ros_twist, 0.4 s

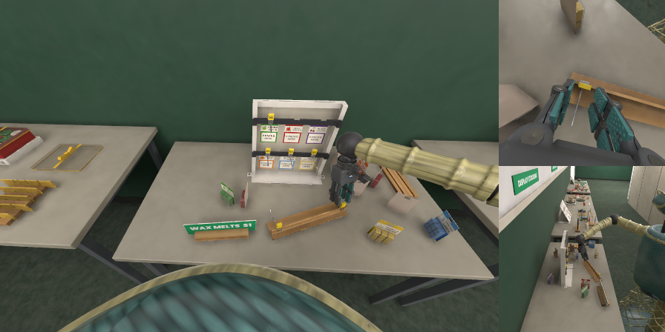R 687 -21 74, -19 -23 -95, -79 62 0, 36. Base. Head 33 45. Camera 118 44 692, 59 39 -71, 55 -84 0

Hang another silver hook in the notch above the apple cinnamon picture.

twist: {linear: {x: -0.005, y: -0.008, z: -0.022}, angular: {x: 0.00, y: 0.00, z: 0.00}}
gripper: {position: 0.012}
cmd_vel: {linear: {x: 0.000, y: 0.000}, angular: {z: 0.000}}
head: {pan: 0.00, tilt: 0.00}
